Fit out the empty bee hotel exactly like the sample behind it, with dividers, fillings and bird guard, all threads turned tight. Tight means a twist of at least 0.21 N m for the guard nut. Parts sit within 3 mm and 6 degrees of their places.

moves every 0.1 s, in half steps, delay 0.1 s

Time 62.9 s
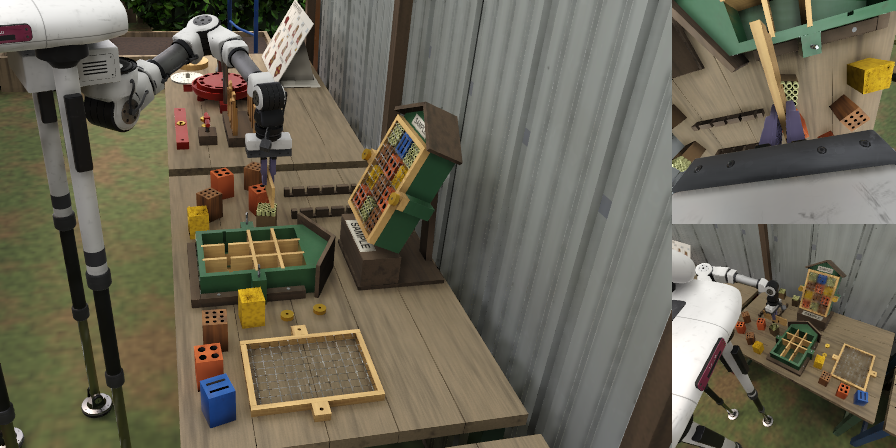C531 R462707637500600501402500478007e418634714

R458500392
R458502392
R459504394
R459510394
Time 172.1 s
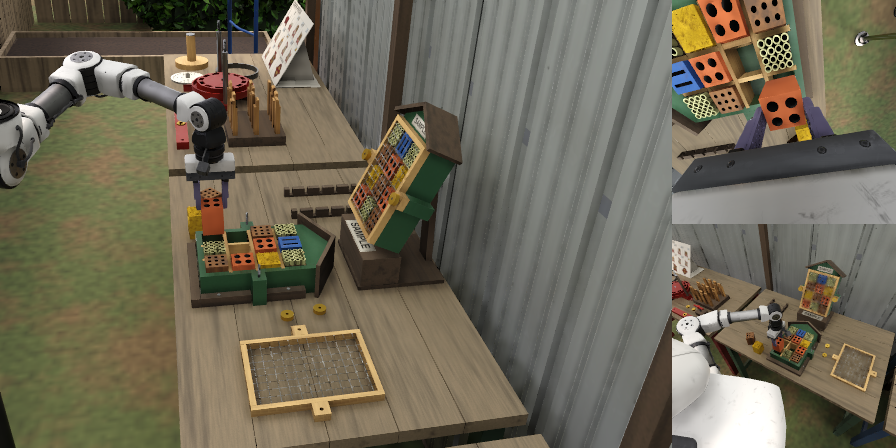C531 R433707606500600501402500479050e354644648

R500498500
hold
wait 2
R501516502492500506500
R502530506486500511500
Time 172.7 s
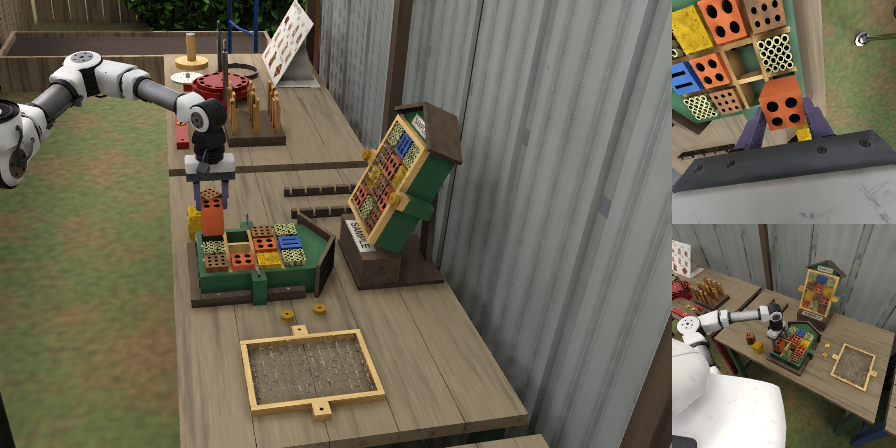C531 R433707606500600501402500479050e354644648

R502530506487500510500
R501516504
R501506502
R504502505
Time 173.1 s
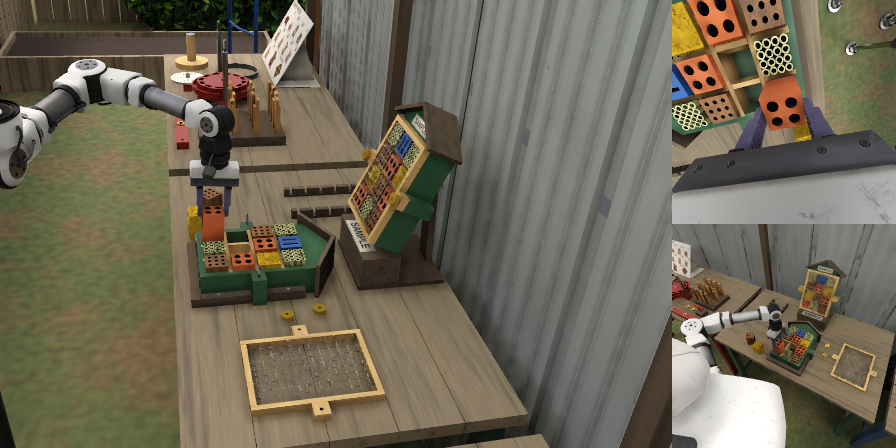C531 R434712607495600493402493479050e356649649

R501506502505498496500
R498514497508498494500
R495528494510500493500
R495538494508500494500
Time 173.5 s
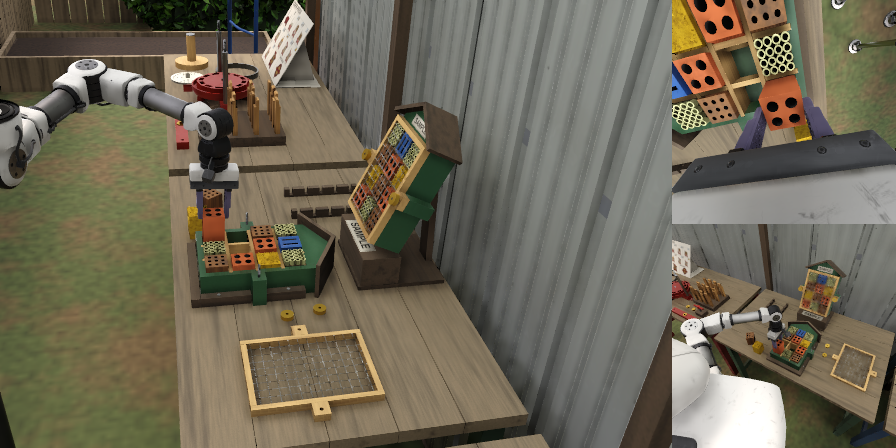C531 R434714606497600496403496478050e355648649

R496546495
R499544496502500499500
R500536497
R500528500
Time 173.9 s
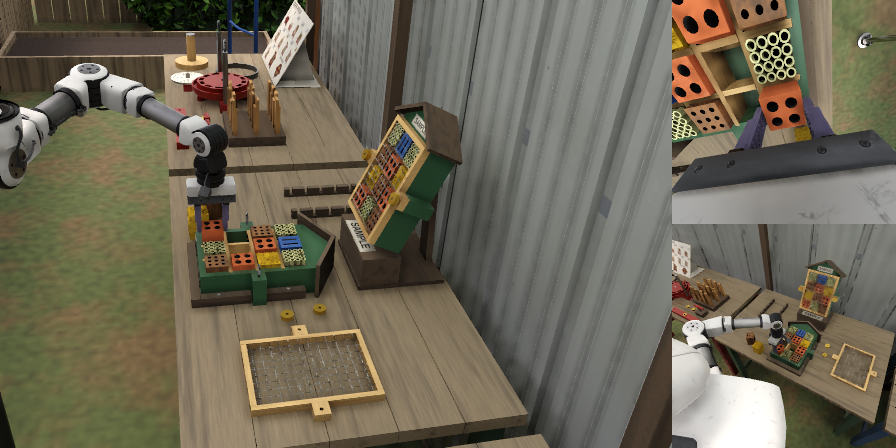C531 R433724605499600500402499478050e356652649

R500516500
R500508500
hold
hold
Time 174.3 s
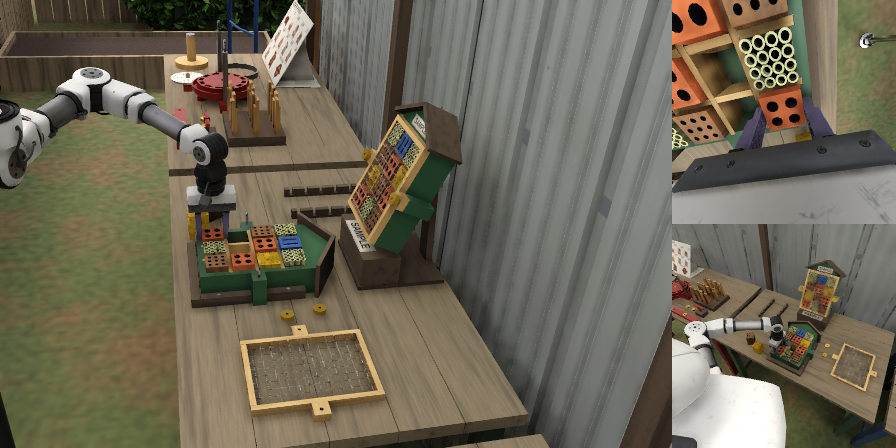C531 R433728606499600500402499478050e356654649

hold
R500500500500500500512
hold
hold
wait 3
